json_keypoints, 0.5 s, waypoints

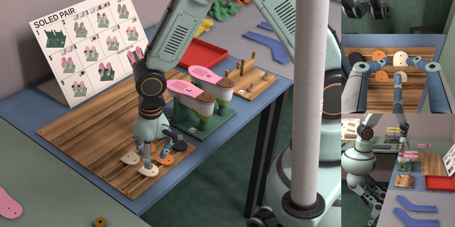R 290 255 57, 0 0 -100, 49 87 0, 43, tips 0 -29 147, 25 14 146, -26 14 147. Base. Camera -301 861 849, 52 -60 -61, -75 -66 1
{"arm": {"points": [290.0, 255.4, 176.8, 275.0, 227.7, 56.8, 305.6, 282.3, 56.7], "thumb": [0.0, -29.4, 146.5], "index": [25.2, 14.4, 146.4], "middle": [-25.8, 14.3, 146.7]}, "base": [0.0, 0.0, 0.000]}

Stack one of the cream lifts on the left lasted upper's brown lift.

{"arm": {"points": [290.2, 264.0, 169.6, 275.2, 236.8, 49.5, 305.8, 291.3, 49.7], "index": [25.7, 14.9, 146.4], "middle": [-25.0, 14.3, 146.7]}}
